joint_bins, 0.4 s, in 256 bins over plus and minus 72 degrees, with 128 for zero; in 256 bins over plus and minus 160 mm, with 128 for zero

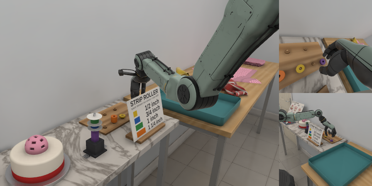R joints 10 23 75 -14 -65 23, 722 -140 80, -1 0 -100, 86 -52 -1, 44, tips 19 25 149, 31 87 150, 8 88 150, -13 49 80. Torso joints 742. Base. Camera -165 511 552, 74 -56 -36, -59 -81 5

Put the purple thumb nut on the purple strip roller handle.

131 132 119 129 134 127 97 128 128 128 128 128 128 128 128 128 128 128 128 128 128 128 128
